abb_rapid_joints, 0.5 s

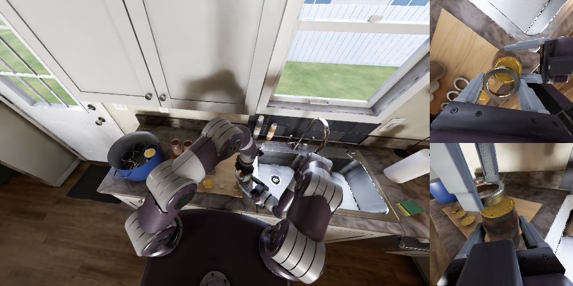R joints 28 76 27 109 -68 -86 -30, 381 -126 116, 68 68 -25, 71 -71 0, 75. L joints -41 39 23 85 -1 33 156, 392 -93 186, 0 1 -100, -91 -42 0, 70. Torso joints 939. Base. Camera 19 7 899, 62 8 -78, 12 -99 0
T_ROB_R: MoveAbsJ [27.9,75.6,27.4,108.6,-67.9,-86.1,-30.1], vmax, fine, tool0;
T_ROB_R: g_MoveTo 74.7;
T_ROB_L: MoveAbsJ [-40.6,39.2,23.0,84.8,-0.7,33.1,155.9], vmax, fine, tool0;
T_ROB_L: g_MoveTo 70.4;
Set_torso [939.5];
Set_base [0.0,0.0,0.0];

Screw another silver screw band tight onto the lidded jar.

T_ROB_R: MoveAbsJ [28.0,75.7,27.4,108.5,-68.2,-86.5,-30.2], vmax, fine, tool0;
T_ROB_R: g_MoveTo 64.1;
T_ROB_L: MoveAbsJ [-42.7,43.5,22.3,80.7,-0.7,32.9,157.6], vmax, fine, tool0;
T_ROB_L: g_MoveTo 50.0;
Set_base [-0.2,0.2,0.0];
